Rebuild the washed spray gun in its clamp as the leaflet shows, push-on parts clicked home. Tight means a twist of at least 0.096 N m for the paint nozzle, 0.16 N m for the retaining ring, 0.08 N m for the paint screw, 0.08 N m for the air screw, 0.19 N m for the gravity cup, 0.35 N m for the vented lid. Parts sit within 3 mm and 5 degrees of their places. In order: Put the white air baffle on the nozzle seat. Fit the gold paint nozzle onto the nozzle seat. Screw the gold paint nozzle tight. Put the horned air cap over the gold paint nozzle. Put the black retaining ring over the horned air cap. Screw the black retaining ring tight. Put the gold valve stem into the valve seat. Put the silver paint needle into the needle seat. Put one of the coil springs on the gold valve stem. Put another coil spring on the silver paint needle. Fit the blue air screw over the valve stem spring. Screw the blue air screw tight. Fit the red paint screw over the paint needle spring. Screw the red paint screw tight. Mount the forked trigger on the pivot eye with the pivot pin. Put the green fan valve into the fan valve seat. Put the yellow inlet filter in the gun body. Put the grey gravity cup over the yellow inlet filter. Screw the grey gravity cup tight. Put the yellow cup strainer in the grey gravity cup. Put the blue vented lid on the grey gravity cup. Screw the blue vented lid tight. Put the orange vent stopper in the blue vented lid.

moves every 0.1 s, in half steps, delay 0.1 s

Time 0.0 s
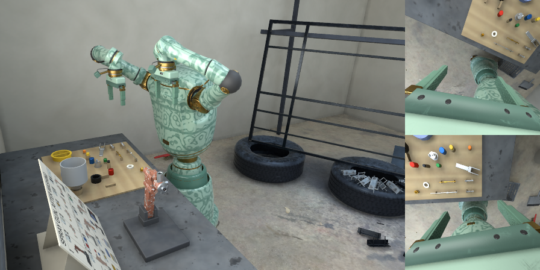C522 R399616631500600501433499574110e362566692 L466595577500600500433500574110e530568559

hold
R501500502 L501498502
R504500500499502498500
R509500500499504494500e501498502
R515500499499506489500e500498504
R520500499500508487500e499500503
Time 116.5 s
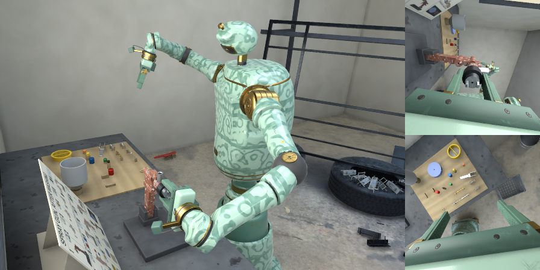C522 R427592627467594494480500598110e480563691 L477622450449500586529406517041e563600440

L501500502446500585500
L501500502446500585500
L501500502446500585500
L501500502446500585500
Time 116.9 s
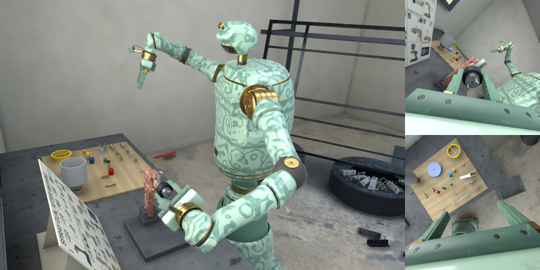C522 R427593627467594494480500598110e480563691 L477621450448500586577457546041e564604442

L501502502448502585500
L501502502448502585500
L501502502446500585500e499530512
L501502502447500587500
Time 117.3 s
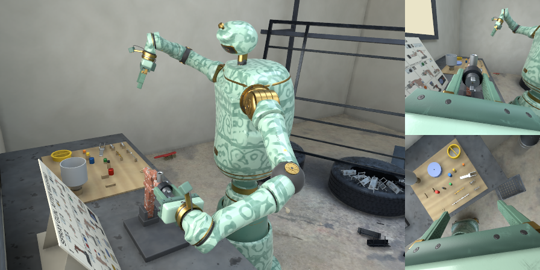C522 R427593627467594494480500598110e480563691 L477621450448500586581531549041e564610444

L499502503446500585500
L498502501446500585500
L498502501446500585500
L498502501446500585500
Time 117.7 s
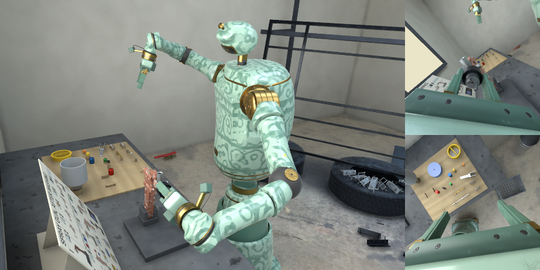C522 R427592627466594494480500598110e480563691 L477621450449500586539589524041e563614446

L499502503446500585500
L499502503446500585500
L499500503448500585500e492522511
L499500503447500587500
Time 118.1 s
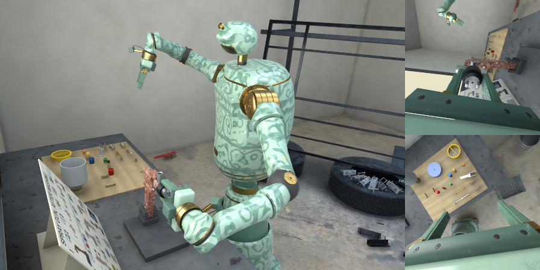C522 R427592627467594494480500598110e480563691 L477621449449500586475596485041e562618448

L499500503447500587500
L499500503447500587500
L499500503447500587500
L499500503448500586500
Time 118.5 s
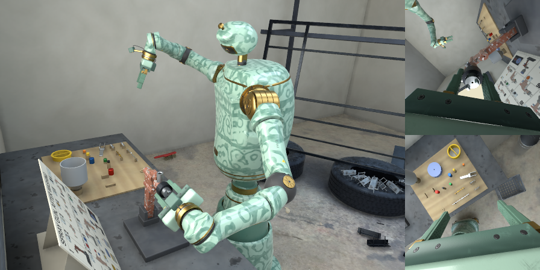C522 R427592627467594494480500598110e480563691 L477621449448500586425547454041e561620449

L499500503448502586500
L499500503447502587500
L500500504446500585500e493512508
L500500504451500578500
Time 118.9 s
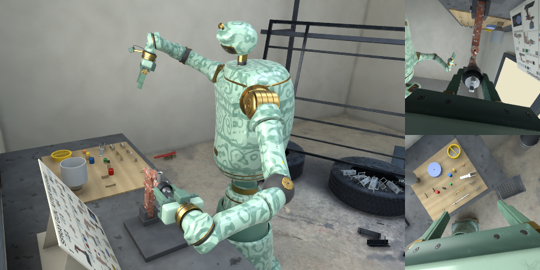C522 R427592627467594494480500598110e480563691 L477621449448500586418472450041e560622450

L500500504470502550500
L500500504489500517500
hold
hold
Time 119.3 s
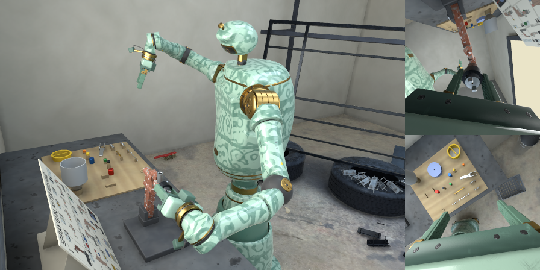C522 R427592627467594494480500598110e480563691 L477621449448500586427448456041e560623451

L500500504502500499511
L500500504505502493500
L499498503523502463500
L500498500541500433500
L502500499550500419500
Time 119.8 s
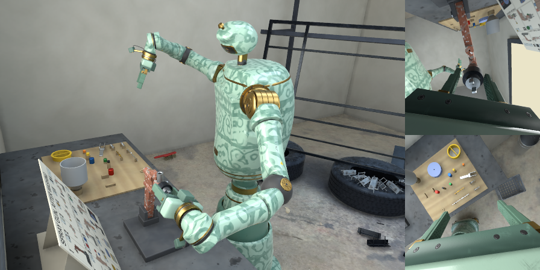C522 R427592627467594494480500598110e480563691 L477621450449500586418469452052e560622450

L502498499552500415500e503498496
L500498500552500415500
L500500500552500415500
L500500500552500415500
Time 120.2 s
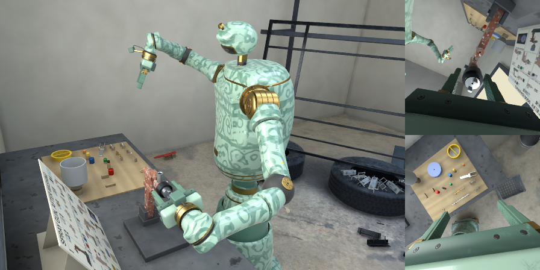C522 R427592627467594494480500598110e480563691 L477621450449500586422542454052e561621449

L502500499554500415500
L502500499554500415500
L500498500552500415500
L500498500551500416500e503490496
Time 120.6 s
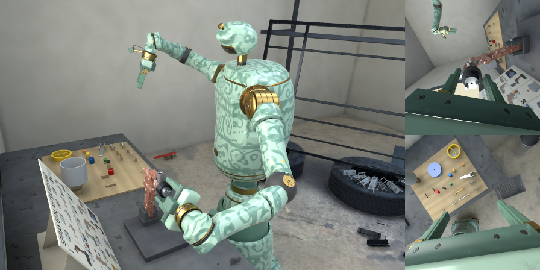C522 R427592627467594494480500598110e480563691 L477622450449499586469593482052e562618447

L500500500552500415500
L500500500552500415500
L502500499552500415500
L502498499552500415500
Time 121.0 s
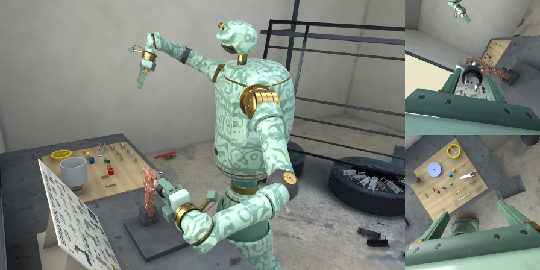C522 R427593627467594494480500598110e480563691 L477622450449500586533592520052e563615446

L502498499552500415500
L501500502552500415500
L501500502552500415500
L502500499552500415500
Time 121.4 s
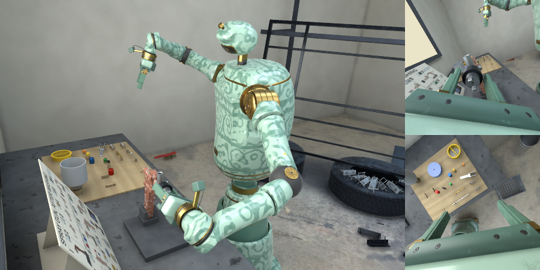C522 R427592627467594494480500598110e480563691 L477622450449500586578540547052e564610444

L502498499552500415500
L500498500552500415500e501484493
L500498500549500422460
L500498500529500453460
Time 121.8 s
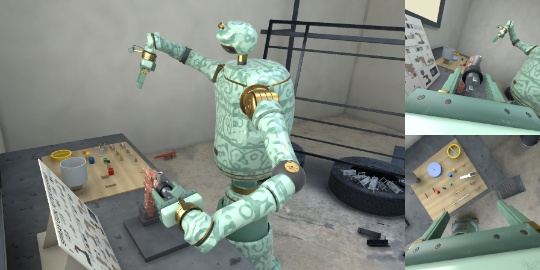C522 R427593627467594494480500598110e480563691 L477622450449500586581466548051e564606442

L500498500506500490460
L500498500479500534500
L500500500458500570500
L500500500448500585500
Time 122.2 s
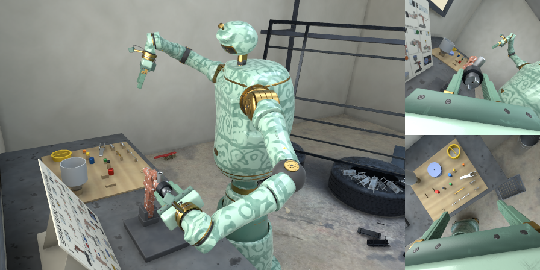C522 R427592627467594494480500598110e480563691 L477622450449500586582471549041e564607443

L500500500447500587500
L500500500447500587500
L501500502446500585500
L501500502448500585500
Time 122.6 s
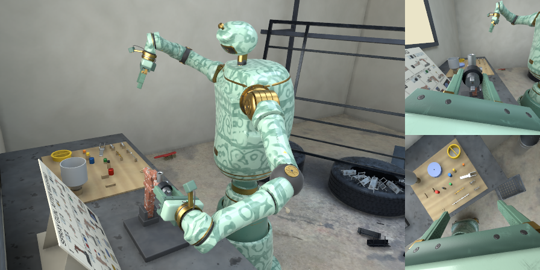C522 R427592627467594494480500598110e480563691 L477622450449500586576547545041e564612445

L501500502448500585500e493528513
L501500502448500585500
L501500502447500587500
L501500502447502587500
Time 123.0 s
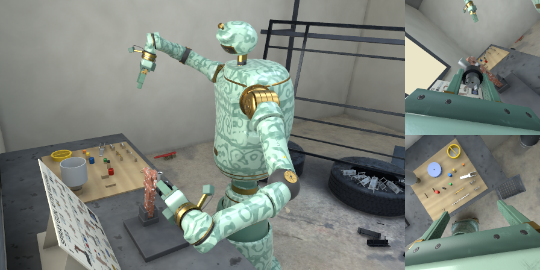C522 R427592627467594494480500598110e480563691 L477621450448500586526595516041e563616447

L501500502448502585500
L499500503448500585500
L501500502448500586500
L501502502447500587500
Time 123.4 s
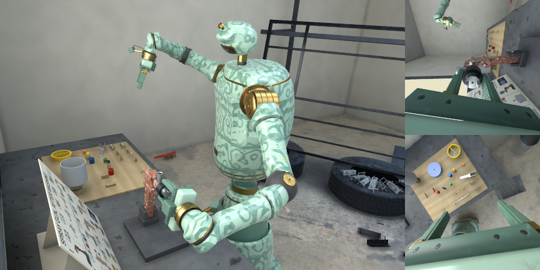C522 R427592627467594494480500598110e480563691 L477621450449500586462590477041e562619448

L500502504448500586500
L500502504448500586500e491518509
L500502504448500585500
L500502504446500585500
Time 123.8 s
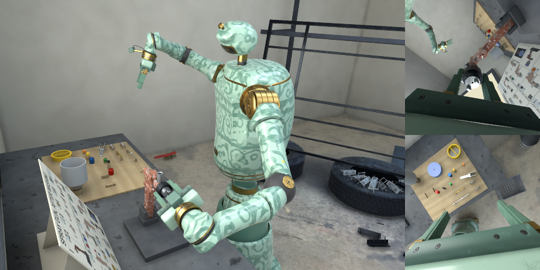C522 R427592627467594494480500598110e480563691 L477621450448500586419534451041e561621450

L499502503448502582500
L499502503466502552500
hold
hold
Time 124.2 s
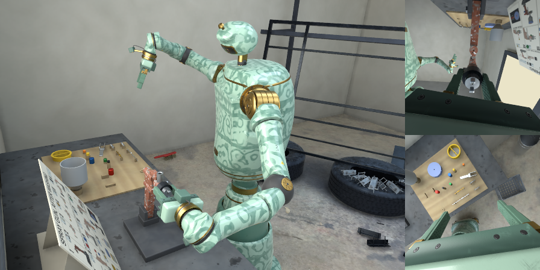C522 R427592627467594494480500598110e480563691 L477622450448500586416480449041e560622450

L501498502499500503500
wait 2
R503520505494510492460 L499498503499502503511
R503542510484520483460 L501498502500502500500
R501552511482524480461 L506498494508500489500
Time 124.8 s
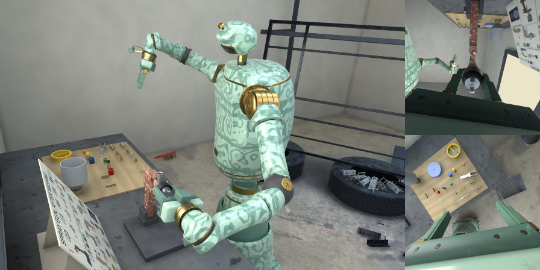C522 R428596627470595492485504599074e480565692 L477622450449500586416480450052e560622450

R502552512483524482500 L514498479515500476500
R504552512485524481500 L532500449518500470500
R503552510487524480500 L548498425515498474500
R501548511487524480500 L544492429496494488500
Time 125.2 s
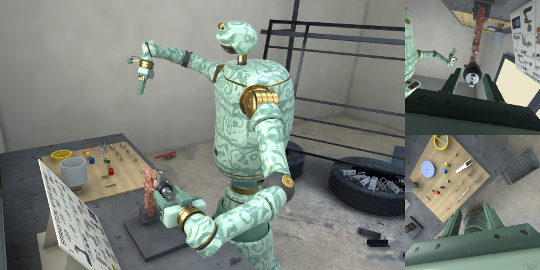C522 R428607630483597485505516599050e482570694 L482621442449500586414501449052e560615446

R503542510487524480500 L530484450477490503500
R504532507488524477500 L515466476469490510500e531482495
R505522504490522478500 L501450497468490512500
R504512503495514487500 L490446512467492511500
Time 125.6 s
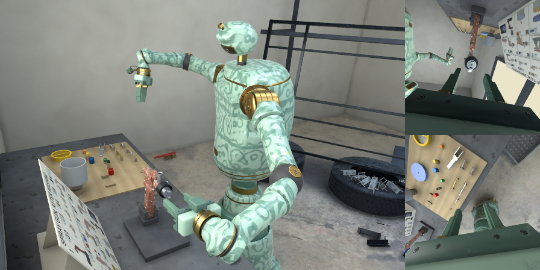C522 R429616631496597478527522594050e482572694 L487616433443512581418490443052e566610444

L486446521465492512500
L482448526464494510500
L480450526466494509500
L481450528466494509500
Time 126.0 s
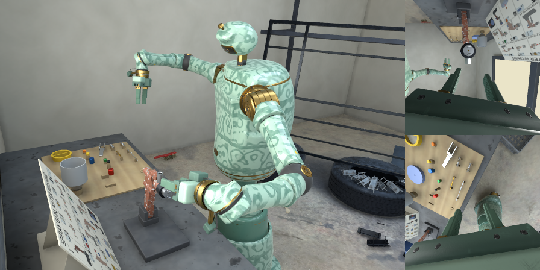C522 R429617632498597477532522592050e482572694 L483605438437528572423468445052e571610445

L481452528466496509500
L479450529465498507500e493490495
L480452531465498507500
L480452531464498505500
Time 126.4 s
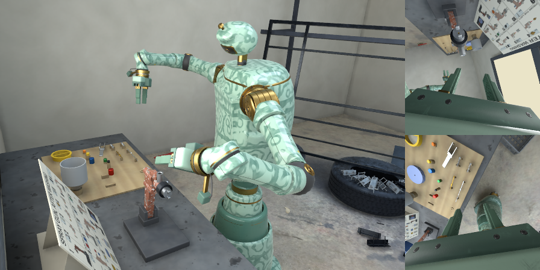C522 R429617632498597477531522592050e482572694 L479594445432541561427450453052e570607444

R500500500 L481450528466500504500
L481450528465502503500
L481452528465502503500
L482450530465502503500
